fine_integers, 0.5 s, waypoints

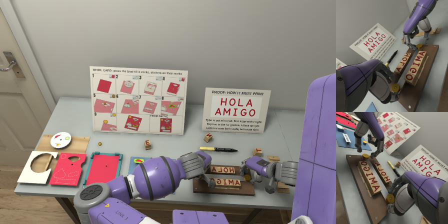R 430 -79 43, 0 0 -100, 86 51 0, 27, tips 10 27 124, 25 68 125, 4 70 125, -10 42 57. L 430 113 56, 0 1 -100, -87 50 0, 33, tips 15 -23 125, 24 -71 125, 6 -71 125, -10 -40 66. Base. Camera -17 260 894, 67 -1 -74, 4 -100 5
43018,-7938,4300,-15486,-27331,-31,2730,1032,2651,12353,2474,6798,12525,422,6965,12530,-1007,4234,5667,43006,11290,5591,-15696,27176,69,3316,1540,-2279,12456,2426,-7071,12508,619,-7119,12517,-988,-4029,6603,0,0,0

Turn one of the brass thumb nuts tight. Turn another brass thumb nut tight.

43007,-7966,5427,-15483,-27323,-33,3314,1460,2255,12435,2377,7091,12527,582,7094,12531,-1004,4017,6548,43013,11295,5591,-15697,27176,70,3297,1519,-2258,12456,2420,-7052,12504,572,-7195,12520,-992,-4053,6591,1,5,0
